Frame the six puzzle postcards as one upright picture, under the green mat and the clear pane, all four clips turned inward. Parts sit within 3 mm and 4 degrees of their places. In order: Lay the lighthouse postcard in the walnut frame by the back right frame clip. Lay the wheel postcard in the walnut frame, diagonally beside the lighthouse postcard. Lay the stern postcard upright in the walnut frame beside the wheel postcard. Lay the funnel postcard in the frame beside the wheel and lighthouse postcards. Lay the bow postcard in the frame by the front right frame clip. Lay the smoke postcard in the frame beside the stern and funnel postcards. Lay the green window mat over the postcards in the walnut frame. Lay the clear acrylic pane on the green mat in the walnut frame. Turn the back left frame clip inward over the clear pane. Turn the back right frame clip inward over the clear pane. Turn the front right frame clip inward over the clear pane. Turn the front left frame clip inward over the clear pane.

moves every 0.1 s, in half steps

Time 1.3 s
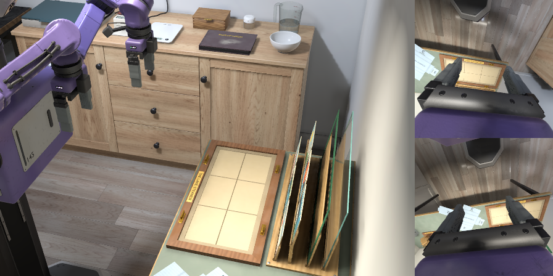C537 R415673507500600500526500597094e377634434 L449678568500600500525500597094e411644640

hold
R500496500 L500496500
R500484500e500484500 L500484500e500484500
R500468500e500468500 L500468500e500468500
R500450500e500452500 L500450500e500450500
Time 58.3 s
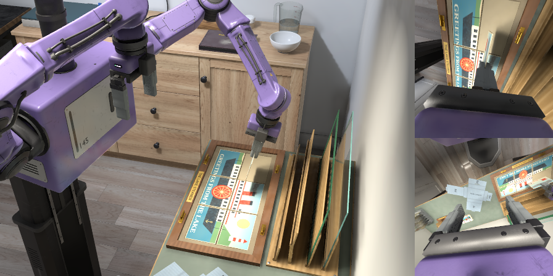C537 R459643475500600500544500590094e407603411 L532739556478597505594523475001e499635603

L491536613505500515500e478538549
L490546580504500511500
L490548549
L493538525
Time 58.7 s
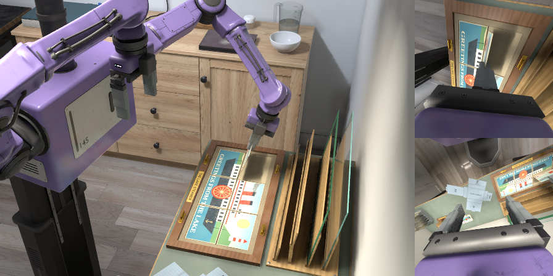C537 R459643475500600500544500590094e407603411 L530745571471595506592530476001e496640610

hold
L499508504502500500500
hold
hold
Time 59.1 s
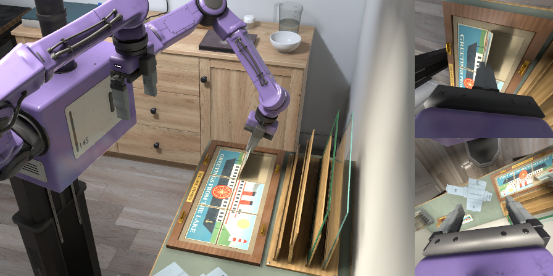C537 R459643475500600500544500590094e407603411 L530748572470595507592530476001e497641609

hold
L498504500
L498510500
L496510499
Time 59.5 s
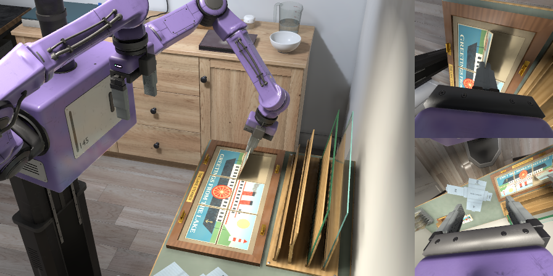C537 R459643475500600500544500590094e407603411 L530749572470595508592531476001e497641609

L498508500502500500535
hold
hold
hold
L502502498
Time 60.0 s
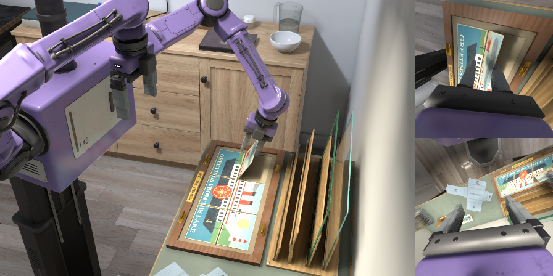C537 R459643475500600500544500590094e407603411 L529750572470595508592531476036e498642608

L511506496
L522514494498500500500
L537526491
L545540489
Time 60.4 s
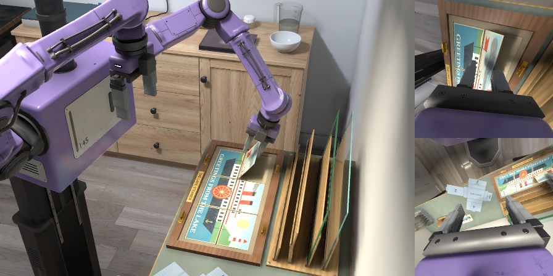C537 R459643475500600500544500590094e407603411 L532751571470595508592531476036e500643606

L547550489
L541556488
L533552490
L522544492500500498500
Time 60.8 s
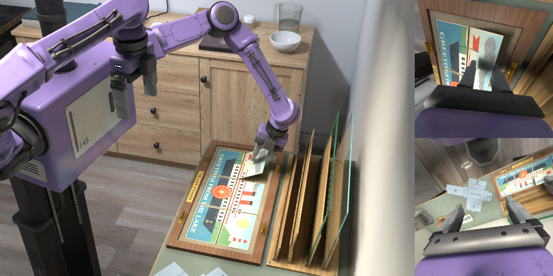C537 R459643475500600500544500590094e407603411 L539760570470595508592531476036e506648598

L517528495
L515514497
L515504497
L515500497
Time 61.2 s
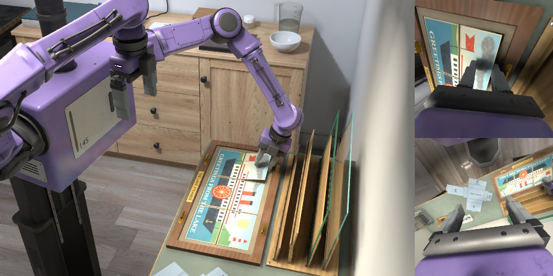C537 R459643475500600500544500590094e407603411 L541763569470595508592531476036e508650595

hold
hold
hold
hold
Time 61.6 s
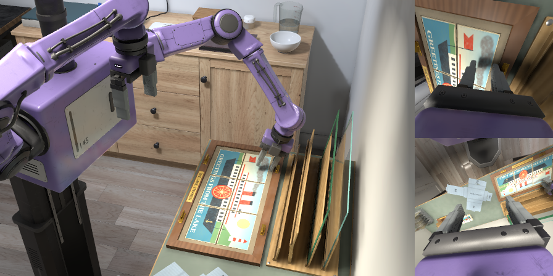C537 R459643475500600500544500590094e407603411 L543763569471595508592530476036e508650594

L498482500
L498460498500500500503e485480523
L500424490498500498500e479462531
L505398476497500493507e473446533
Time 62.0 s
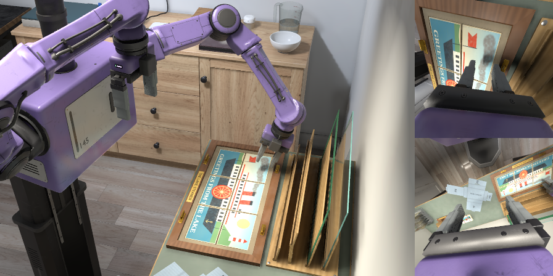C537 R459643475500600500544500590094e407603411 L543756568471595507592530476046e507648597

L517382457496500489500e473436523
L527378440497500485507e478438510
L536378426495500483500
L539380418496500481507
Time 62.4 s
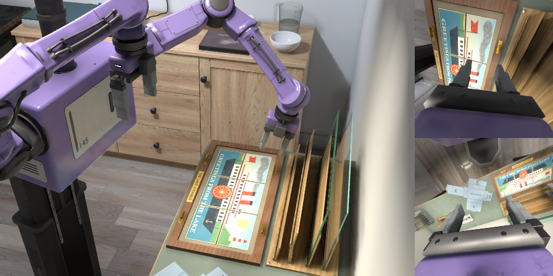C537 R459643475500600500544500590094e407603411 L547738559479598505595521476060e503638599

L542382415494500480500
L542382413494500478507
L542382413494500478500e494450468
L544384413494502478505
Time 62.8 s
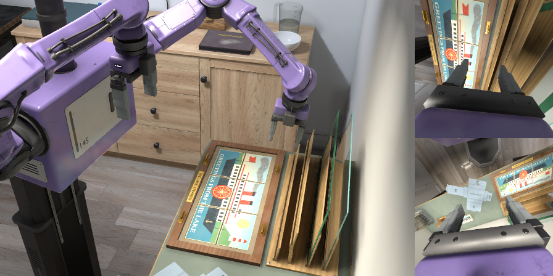C537 R459643475500600500544500590094e407603411 L553719546491600502596509475072e502629595

L555394411496500481500
L570408408495500483500
L588434410
L599460414
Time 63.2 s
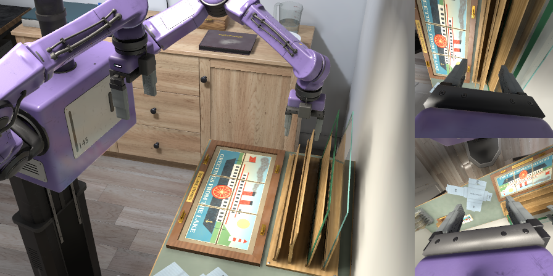C537 R459643475500600500544500590094e407603411 L564705532499600500597501475072e503624585

L592490427
L575516442
L548540463498500498500
L526556483
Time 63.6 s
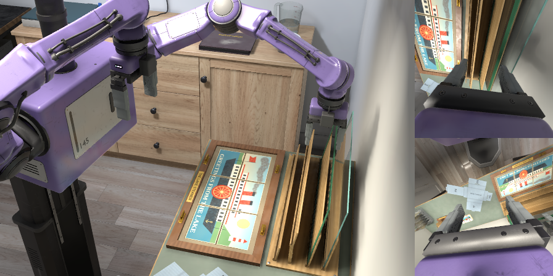C537 R459643475500600500544500590094e407603411 L576707523499600500597501475072e509630570

L511562494e514536491
L504560501
L500542500
hold
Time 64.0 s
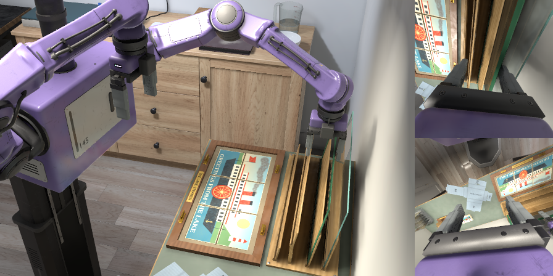C537 R459643475500600500544500590094e407603411 L577716522500600500597500475072e511635568

hold
hold
hold
hold
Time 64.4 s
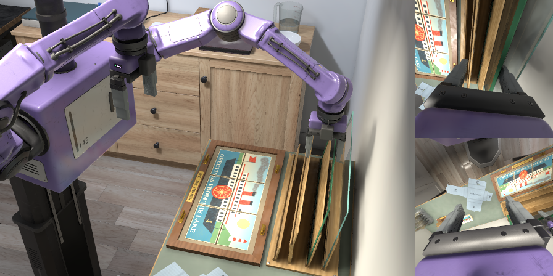C537 R459643475500600500544500590094e407603411 L576716522500600500597500475072e511635569

L502500502500500500471
L504502503500500500460
L504502503500500500460
L502500500500500500468
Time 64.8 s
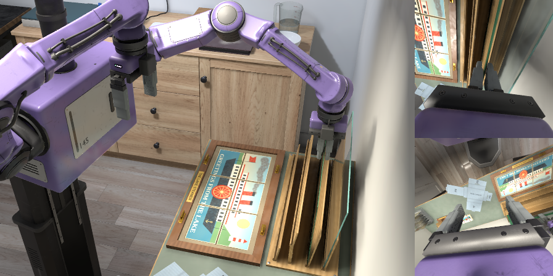C537 R459643475500600500544500590094e407603411 L577716523500600500597500475000e511635569

hold
L500496500
L500482500
L498462500
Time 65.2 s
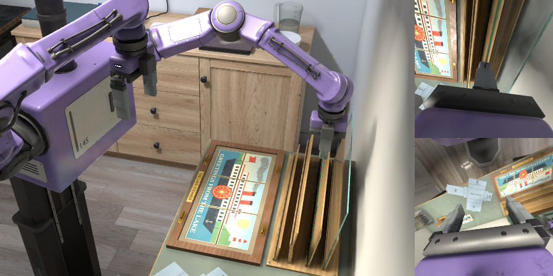C537 R459643475500600500544500590094e407603411 L577715523500600500597500475000e511635569

L498432500
L496406499
L496386499
L496376499
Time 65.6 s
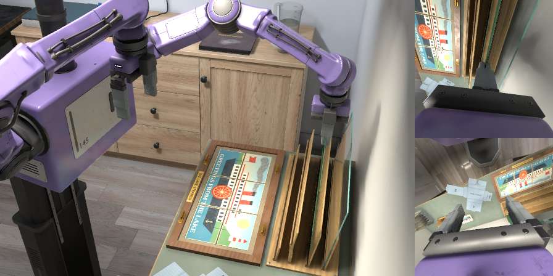C537 R459643475500600500544500590094e407603411 L577701523501600500597499475000e509630569

L496376501
L493384503
L476408507e478462518
L455436511e474462540
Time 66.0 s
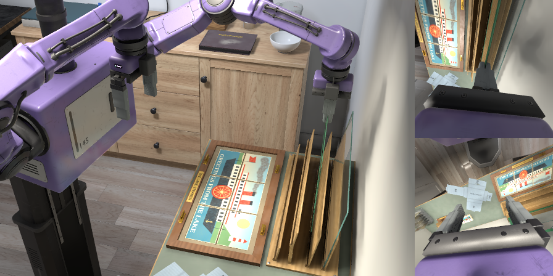C537 R459643475500600500544500590094e407603411 L575684523501600500597499475000e506623570

L422466521502500502500e466460567
L396490528501500504500
L379514534502500509500
L370536535503500513500
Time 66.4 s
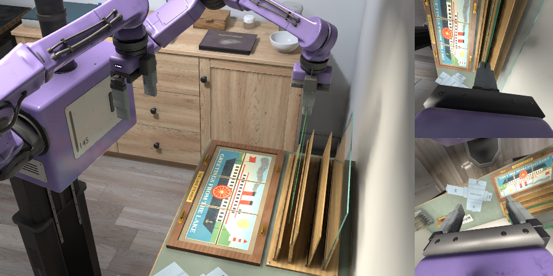C537 R459643475500600500544500590094e407603411 L560682527499600500597501475000e500617581

L368554534505502517500
L371566533504502519500e472504568
L373570533506500522500e477512563
L373572533506500522500e482516558
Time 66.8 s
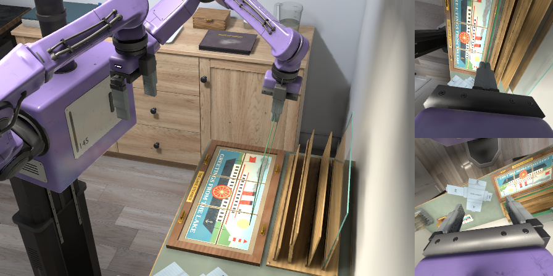C537 R459643475500600500544500590094e407603411 L540692532490599503596511475000e494616593

L373572533506500522500e483518552
L373572533506500522500e484520548
L373574533506500522500
L375572532506500522500
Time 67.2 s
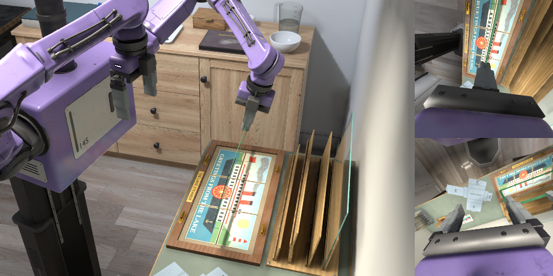C537 R459643475500600500544500590094e407603411 L520703538479598506594522475000e492619601

L388576530504500519500
L403576525503500515500
L431572519502500511500e509528516
L455560511e513526507
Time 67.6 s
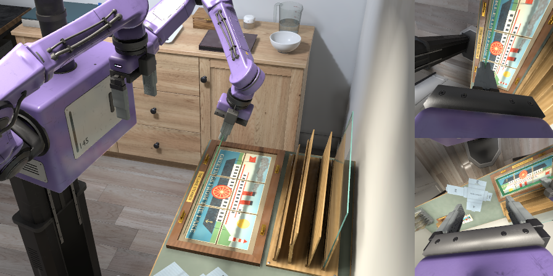C537 R459643475500600500544500590094e407603411 L506715541472596508592529476000e491623605

L476540505
L489522502
hold
hold
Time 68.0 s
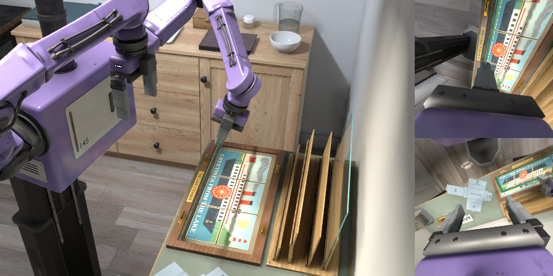C537 R459643475500600500544500590094e407603411 L504719542471595508592530476000e492625605

hold
L498506500
L498512500
L496514499
L498510500500500502540
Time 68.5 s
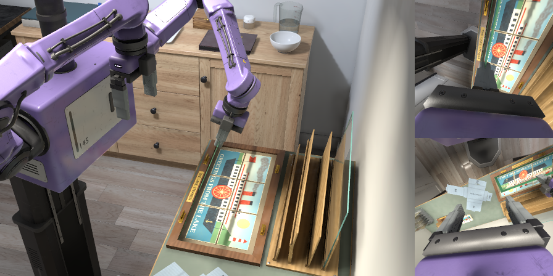C537 R459643475500600500544500590094e407603411 L504720542471595508592530476000e493625605

L498506500500500502540
L500502500500500500540
L500500500500500500514
L502500498
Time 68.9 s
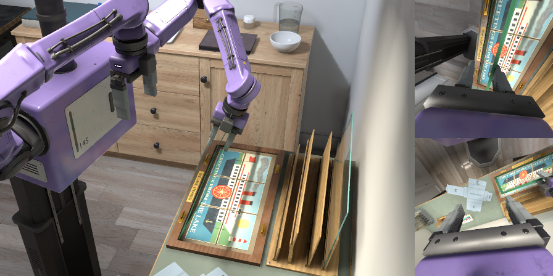C537 R459643475500600500544500590094e407603411 L504721542470595508592531476043e493625605

L513506497
L530516492
L552530486
L569542481
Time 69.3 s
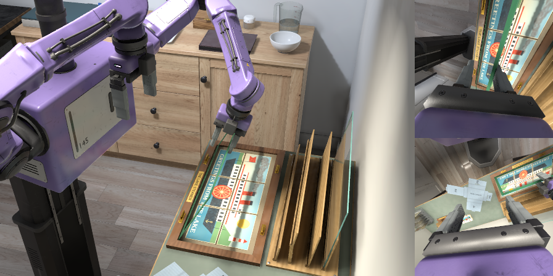C537 R459643475500600500544500590094e407603411 L507722541470595508592531476044e496626602

L580556480e548528445
L582566478e550538443
L580576480500500498500e551546441
L575582481e547548440
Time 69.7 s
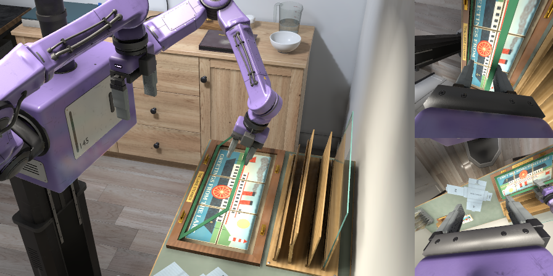C537 R459643475500600500544500590094e407603411 L520732538469595508592532476044e503631593

L567590483e545558442
L560592484
L548590487
L539582490
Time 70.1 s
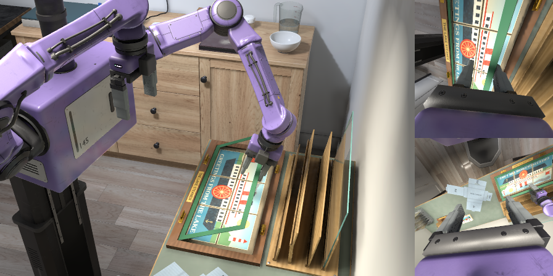C537 R459643475500600500544500590094e407603411 L529746535470595508592532476044e510640584

L528576493
L522570494
L515562497
L513552497
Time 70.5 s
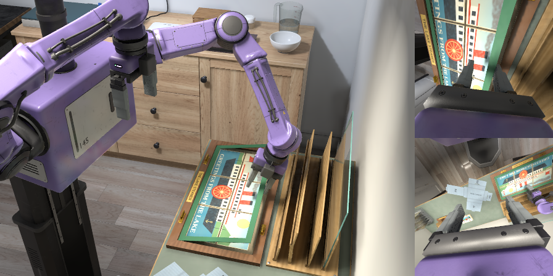C537 R459643475500600500544500590094e407603411 L533757534470595508592531476044e513647578

L513536497
L515520497
L517508497
L515500497
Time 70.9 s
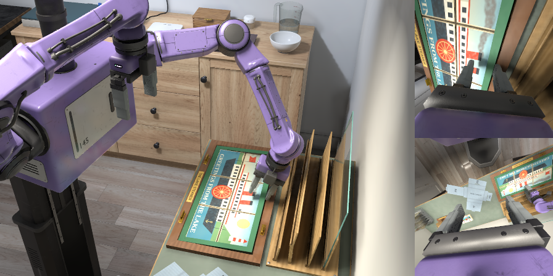C537 R459643475500600500544500590094e407603411 L536762534470595508592531476044e514651576

L511500496
hold
L502500498
hold
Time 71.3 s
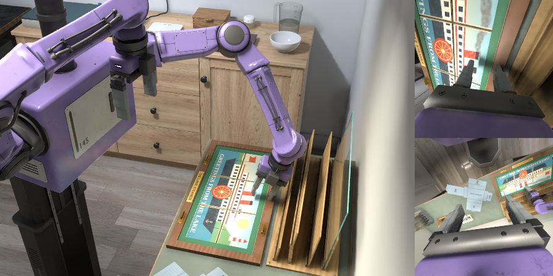C537 R459643475500600500544500590094e407603411 L537762533470595508592531476044e514651575

hold
L500482502
L500460500500500500503
L506426499498500498500e490460529
L515400495497500493506
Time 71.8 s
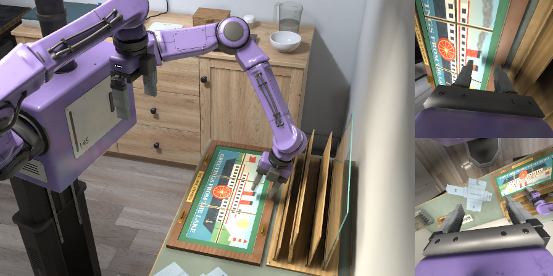C537 R459643475500600500544500590094e407603411 L537757533471595508592530476047e513648576

L535382491497500487500
L549374488495500483506
L562372484496500481500
L569372481494500478507e478444516
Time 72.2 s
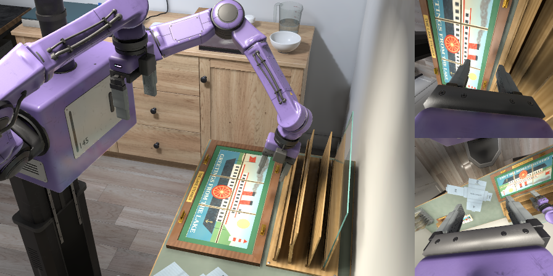C537 R459643475500600500544500590094e407603411 L544738532478598505594522475059e510638581

L573374480495500476500e479450512
L576374479495500476505e482458507
L580378480495500476500
L586382477494500478503
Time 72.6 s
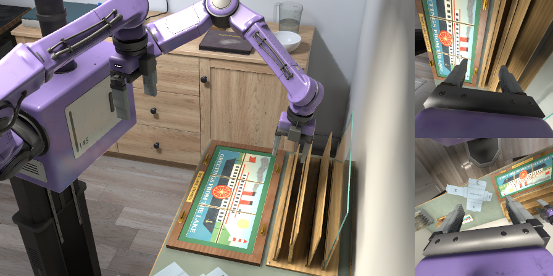C537 R459643475500600500544500590094e407603411 L555719528491600502596509475071e507631583

L599402473495500483500
L612424470497500487500
L625452466
L625476466
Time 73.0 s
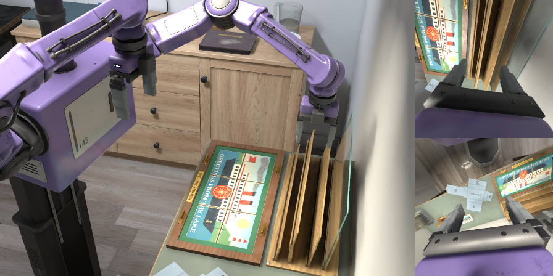C537 R459643475500600500544500590094e407603411 L572705524499600500597501475074e509630574

L606504471
L578530477
L546550487
L522560494
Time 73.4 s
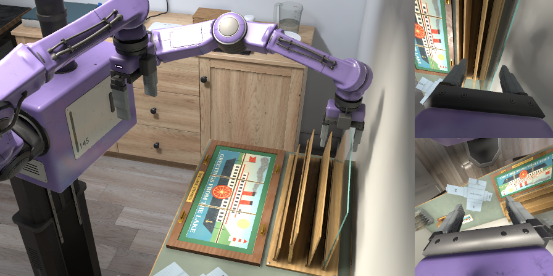C537 R459643475500600500544500590094e407603411 L586707520499600500597501475074e513641559

L508562500
L502556500
L502540500
L500522500500500498500
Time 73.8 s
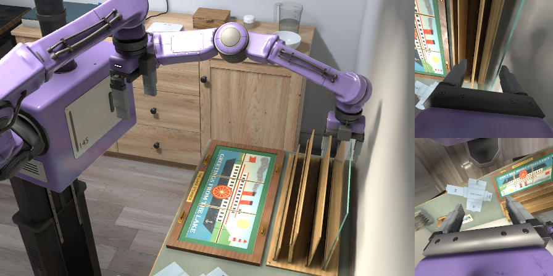C537 R459643475500600500544500590094e407603411 L587716520499600500597501475074e514646557

hold
hold
hold
L500500500
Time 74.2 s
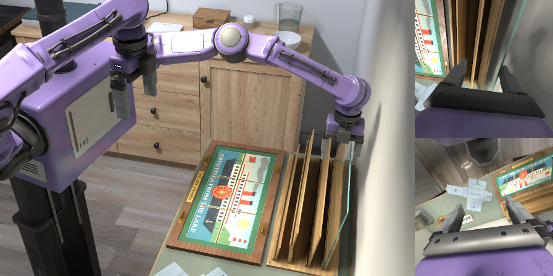C537 R459643475500600500544500590094e407603411 L587717520500600500597500475074e514646557

L500500500500500500470
L500502498
L498502498500498500500
L498502498500498500460
